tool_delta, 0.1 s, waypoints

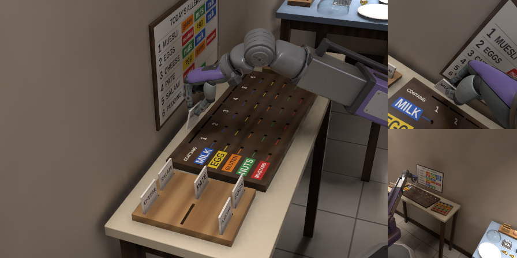R -13 630 1084, -20 98 3, -90 -20 39, 0, tips 15 38 122, 23 53 121, 6 52 123, -8 29 64, -17 31 56. Base. Camera 742, -1 54 84, 100 2 0

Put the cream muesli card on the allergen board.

R482500527500499500500t501513494i499495498m499492496r500500498l500499502 B500500500
